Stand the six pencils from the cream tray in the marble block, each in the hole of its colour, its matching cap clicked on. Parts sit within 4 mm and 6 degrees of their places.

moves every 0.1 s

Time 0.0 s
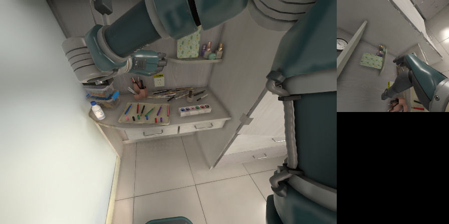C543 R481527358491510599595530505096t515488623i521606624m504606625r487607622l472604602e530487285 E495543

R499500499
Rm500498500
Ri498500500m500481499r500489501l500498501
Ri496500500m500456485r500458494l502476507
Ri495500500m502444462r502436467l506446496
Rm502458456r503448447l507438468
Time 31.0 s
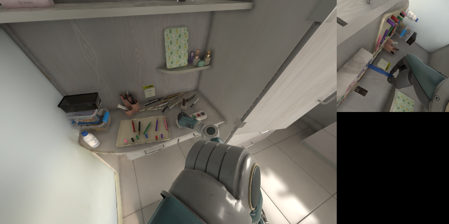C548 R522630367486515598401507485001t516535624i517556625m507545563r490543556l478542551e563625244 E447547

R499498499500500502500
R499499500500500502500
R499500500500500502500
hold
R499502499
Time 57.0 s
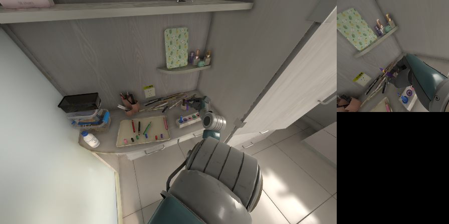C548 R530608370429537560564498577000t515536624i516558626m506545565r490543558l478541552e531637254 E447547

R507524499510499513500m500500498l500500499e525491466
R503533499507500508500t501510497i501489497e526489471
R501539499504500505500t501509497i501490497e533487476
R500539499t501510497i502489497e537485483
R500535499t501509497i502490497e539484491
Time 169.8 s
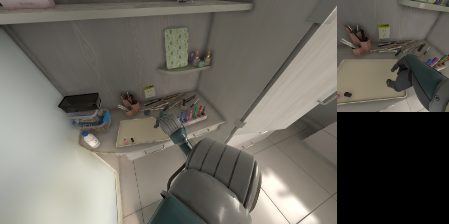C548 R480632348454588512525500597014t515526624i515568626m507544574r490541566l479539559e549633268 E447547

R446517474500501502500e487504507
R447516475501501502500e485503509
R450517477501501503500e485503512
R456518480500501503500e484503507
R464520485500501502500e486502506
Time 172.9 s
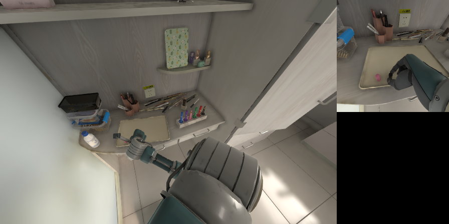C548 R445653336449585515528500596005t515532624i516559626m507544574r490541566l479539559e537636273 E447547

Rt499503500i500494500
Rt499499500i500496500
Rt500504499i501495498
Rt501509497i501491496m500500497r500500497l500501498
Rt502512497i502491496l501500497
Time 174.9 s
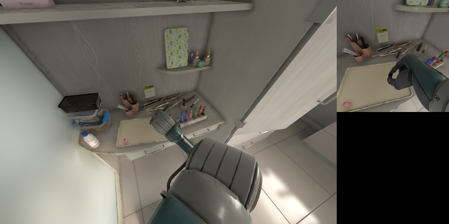C548 R477625350450585518535500594003t515533624i517556626m507545563r490543556l478541551e551631280 E447547

R557489523500503500500e538484494
R557489523500504500500e534485492
R557489523501504500500e529486491
R557489524501504500500e526486491
R557489524500504500500
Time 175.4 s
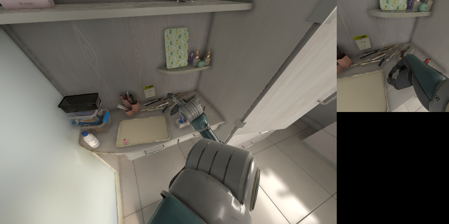C548 R507619362451585521540500592003t515533624i517556626m507545563r490543556l478541551e568623276 E447547

R557489524500504500500
R557489524501504499500
R557489523501504499500
R557489523500504500500e516486503
R556489523500504500500e515486506
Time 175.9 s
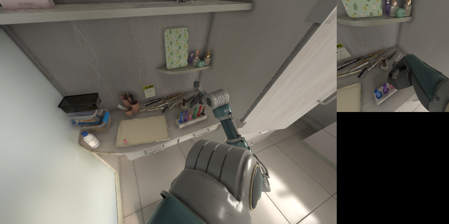C548 R540613376453585524546500589003t515533624i517556626m507545563r490543556l478541551e577616275 E447547

R553490523500504500500t503511497e513487507
R549493521501504499500
R541500517501504499500
R533509513500503500500
R522518509500503500500
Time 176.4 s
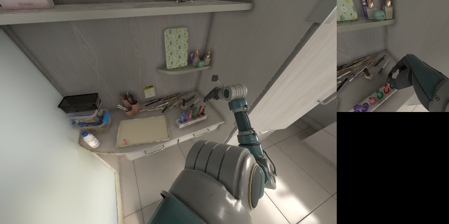C548 R562614385454585527551500586003t517533624i517556626m507545563r490543556l478541551e581612278 E447547

R514523506
R506520502
R502513500
R499506500
R498502499500501500500t500510497
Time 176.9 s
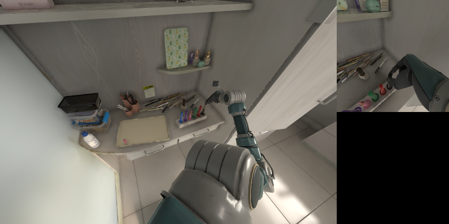C548 R565621387455585528552500585003t517533624i517556626m507545563r490543556l478541551e579614276 E447547

hold
hold
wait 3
R499499500
hold
R498500500
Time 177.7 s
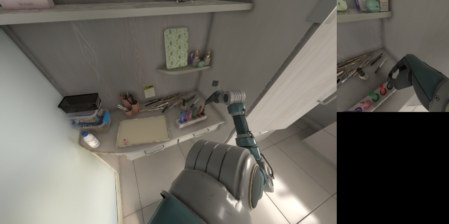C548 R565621387455585528553500585003t516533624i517556626m507545563r490543556l478541551e579614276 E447547

hold
hold
Rt502513496i502487495m500500501
R499501499501500499500t503522492i504478490r500500501l500500501
R499502499501500498500t504528488i505472485
R499504499r499500500
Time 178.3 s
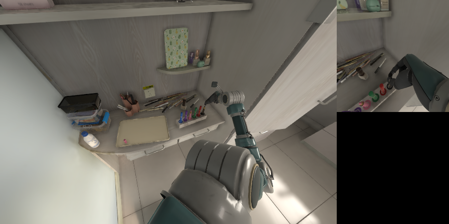C548 R565622387456585529553499585002t516534624i516555625m507545563r490543557l478541552e578615275 E447547

R499504499t504529488i506472486l500500499
R499506499t503529487m500500499
R499506499
R499506500
R499505500
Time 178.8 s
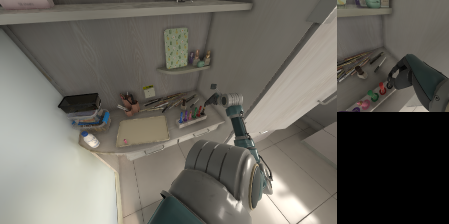C548 R564625387456585529553498585001t516535624i516556626m507545563r489543556l478541551e578615274 E447547

R499505499
R499505499
R499506499
R499506500
R499505500
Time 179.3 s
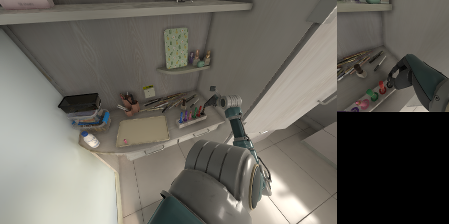C548 R564628387456585529553499585001t516535624i516556626m507545563r489543556l478541551e577616273 E447547

R499505500
R499505499t502527488i506470484
R499505499
R499505499
R499505499
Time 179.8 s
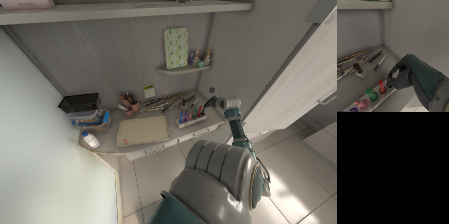C548 R565630387456585529553498585001t516534624i516556626m507545563r489543556l478541551e576617273 E447547

hold
hold
R499502500t501515495i502484494
R499500500499499500500t500501500i500499500
R499500499t500499500i500501500
Rt500499500i500501500
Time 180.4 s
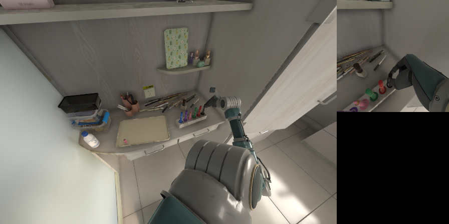C548 R565630387456585529552498585004t516533624i516557626m507545563r489543556l478541551e576617273 E447547

R499500499t500499499i500502499
Rt500498500i500502500
R499499499t500492500i500511499m500499504r500499502l501499503
R499496499i499510500r500498506
R500488498t499496501i499507500m500499508r500499505l501498506
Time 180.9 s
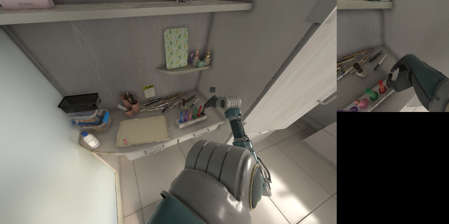C548 R565629386456585528552499585016t516525624i516567625m507544566r490541560l478540553e576617273 E447547

R502478498500501500500t499500500l500500504
R503467497m500500503r500500502l500500502e512489507
R504461496i500499500m499500502r500500502l500500502
R500462494m499500502
R494468492r500500502
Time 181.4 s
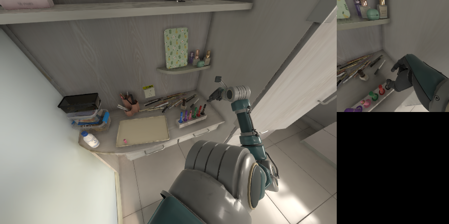C548 R566614385456585529553499585014t515526624i515568626m506543571r490541563l478539558e581612276 E447547

R483479490500500499500m500500502r500500502l501500502
R471490486m500500502
R459501482
R450507479499499499500r500499501
R444511478e491509497
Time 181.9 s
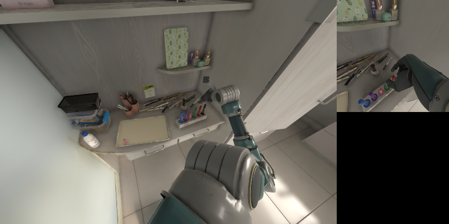C548 R547610376458586528553498585014t515526624i515568626m506543574r490541566l479539559e579614275 E447547

R442512477499500499500e490509500
R441512476499500499500e488510503
R441511476499499499500e485510508
R441511476499499499500e483510512
R442512476498500499500e481510515
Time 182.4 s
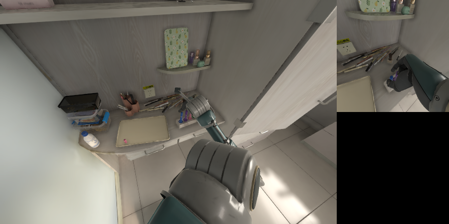C548 R520616365459587527553498585014t515526624i515568626m506543574r490540566l479539559e573619278 E447547

R442511476498500499500e478510519
R442511476499499499500e474511521
R442512476499499498500e469513521
R442512476e463513520
R441512475499499499500e458513518
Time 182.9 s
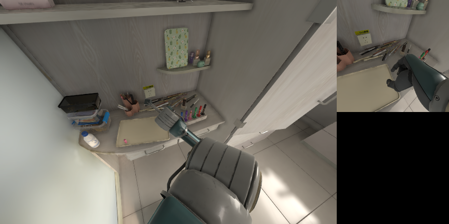C548 R491622354461588526553499585014t515526624i515568626m506543574r490540566l479539559e558625288 E447547

R441512475499499499500e454514514
R442512475499499499500e451513510
R442512475498499499500e449511505
R443511475e447510496
R444510476499500499500e447509490
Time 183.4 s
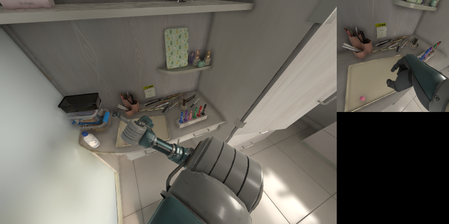C548 R461628341463590524553499585014t515526624i515568626m506543574r490540566l479539559e532632292 E447547

R449510478
R456511481499499499500
R466514485
R474518489
R483524493500500500500
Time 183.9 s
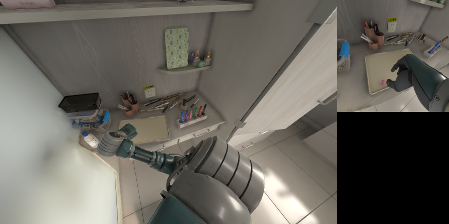C548 R439637333464591523552499585014t515526624i515568626m506543574r490540566l479539559e515634287 E447547

R490526497e502502495
R496522498
R499514500
hold
R500501499
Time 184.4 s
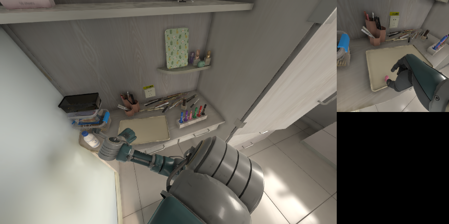C548 R437645333464591522552499585014t515526624i515568626m506543574r490540566l479539559e516634285 E447547

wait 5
R501499498
hold
hold
hold
R500502499
R499506500
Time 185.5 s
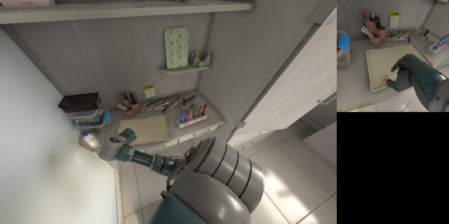C548 R437645332464591522552500585014t515526624i515568626m506543574r490540566l479539559e516634284 E447547

R497511501
R496514501
R496514501
R496513501t500502501i500496500
R497510501t500504501i500494500
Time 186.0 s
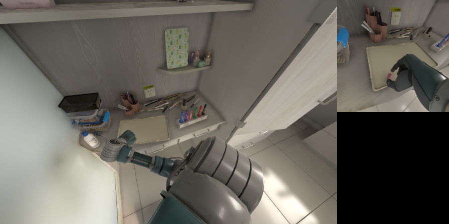C548 R435652334464591522552499585014t515526624i515567626m506543574r490540566l479539559e516635283 E447547

R499506500t500504500i500494500
Rt500506500i501494500
R500500499t500506500i501494500
Rt500505500i501494500
Rt500506500i500494500
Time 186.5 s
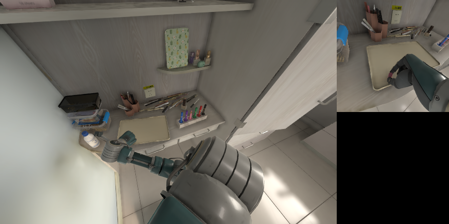C548 R435654334464591522552499585003t515533625i516559626m506543574r490540566l479539559e516635283 E447547

Rt500504498i500495498
Rt501509497i501491496m500500498r500500498l500500498
Rt501512496i502488495m500500497r500500497
Rt501512496i502489496l501500497
R500498499t501513496m500500497r500500497
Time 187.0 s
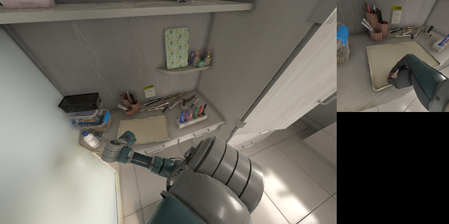C548 R435654334464591522552499585001t515534625i516557625m506543572r490540563l479539557e516635283 E447547

R500494499t501512496m500500497r500500497l501501498
R500488499m500500497l501500498e498498506
R502477500m500500497r500500497l500500498
R506468501500499500500
R514463504500498500500m500500497r500501497l500500498
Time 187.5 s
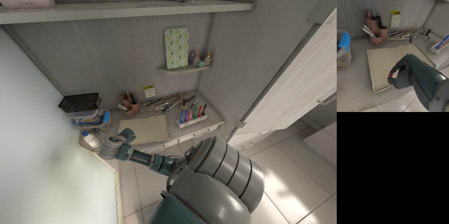C548 R436645334464591522552500586001t515534624i516557626m506544567r490540560l479540554e515634285 E447547

R523465508500497500500
R535471513500496500500m500500497r500501498l500501498e525496517
R544477517500494499500
R551481520500493499500
R554484521500493500500t502511497m500501498r500501499l500501499
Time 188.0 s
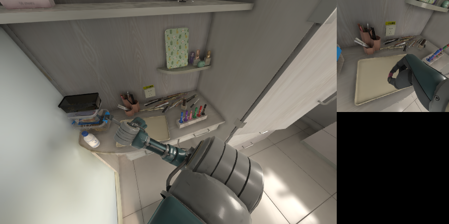C548 R454631342463591519544500590001t515534624i516557626m506544564r490541557l478541552e529632292 E447547

R556485522500493500500e558487506
R556485522500493500500e558484503
R556485522500493500500r500501499e556482498
R556485521500493500500e553481492
R556484522500493500500
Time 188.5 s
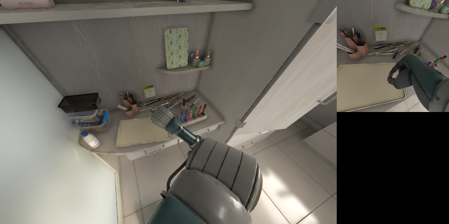C548 R480624352460591514533500594002t515534624i516557626m506545563r490542556l478542551e558624292 E447547

R556484522500493500500
R557485522501494500500
R556485522501494500500
R556485523500494500500
R556485523500493500500
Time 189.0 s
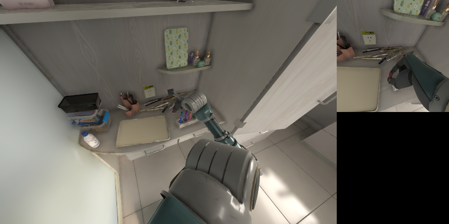C548 R509616364459591509521500598002t515534624i516557626m506545563r490543556l478542551e575615284 E447547

R553486521501493500500
R548489519501493500500
R539498516500494500500
R531507513500495500500
R522517509500496499500
